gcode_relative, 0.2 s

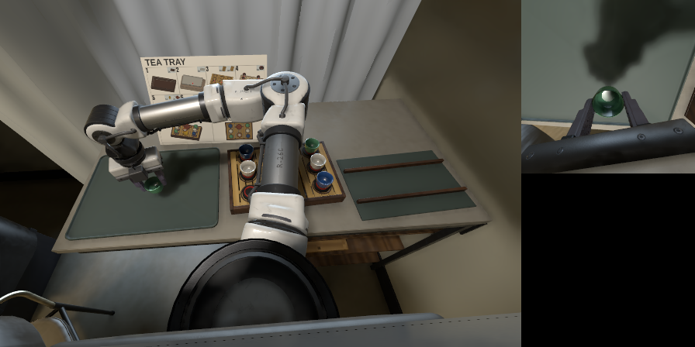R 589 287 92, 1 1 -100, 31 -95 -1, 47. Base. Camera 242 -5 605, 58 -4 -82, -6 -100 0

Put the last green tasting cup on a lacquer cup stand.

G91 G1 X-4.4 Y-47.3 Z3.9 A0.0 B0.0 C0.0 S42.8
